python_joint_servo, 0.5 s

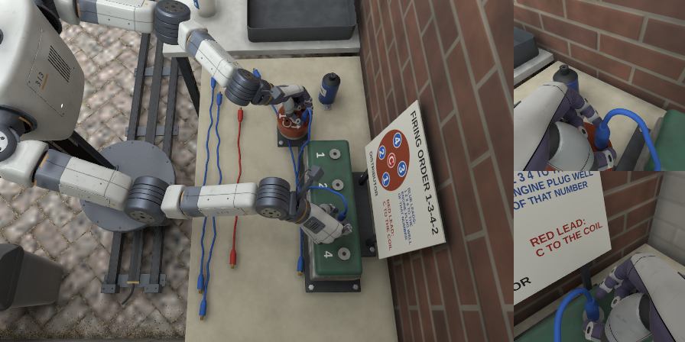R joints 62 13 -6 50 2 -61 64, 844 -333 162, 51 36 -78, 58 -82 0, 17, tips 15 25 124, 15 69 125, 6 44 69, -10 40 62, -21 39 55. L joints 74 1 -70 59 19 -76 120, 771 -37 144, 48 -39 -79, -64 -77 0, 15, tips 15 -25 124, 15 -68 125, 7 -43 68, -10 -41 62, -21 -39 56. Torso joints 622. Base. Camera 666 -543 1031, -3 36 -93, 100 0 -3
right.servo_j([1.079, 0.223, -0.098, 0.878, 0.037, -1.070, 1.124])
right.gripper.move(0.017)
right.move_thumb(0.015, 0.025, 0.124)
right.move_index(0.015, 0.069, 0.125)
right.move_middle(0.006, 0.044, 0.069)
right.move_ring(-0.010, 0.040, 0.062)
right.move_little(-0.021, 0.039, 0.055)
left.servo_j([1.289, 0.012, -1.223, 1.022, 0.337, -1.321, 2.094])
left.gripper.move(0.015)
left.move_thumb(0.015, -0.025, 0.124)
left.move_index(0.015, -0.068, 0.125)
left.move_middle(0.007, -0.043, 0.068)
left.move_ring(-0.010, -0.041, 0.062)
left.move_little(-0.021, -0.039, 0.056)
torso.move(0.622)
base.move(0.000, 0.000, 0.000)

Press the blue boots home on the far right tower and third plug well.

right.servo_j([1.077, 0.223, -0.098, 0.877, 0.037, -1.068, 1.124])
right.gripper.move(0.016)
right.move_index(0.015, 0.068, 0.125)
right.move_middle(0.006, 0.043, 0.074)
right.move_ring(-0.010, 0.040, 0.065)
right.move_little(-0.021, 0.039, 0.059)
left.servo_j([1.313, 0.022, -1.222, 1.047, 0.361, -1.348, 2.090])
left.gripper.move(0.014)
left.move_thumb(0.015, -0.026, 0.124)
left.move_middle(0.006, -0.044, 0.073)
left.move_ring(-0.010, -0.041, 0.066)
left.move_little(-0.021, -0.039, 0.060)
torso.move(0.624)
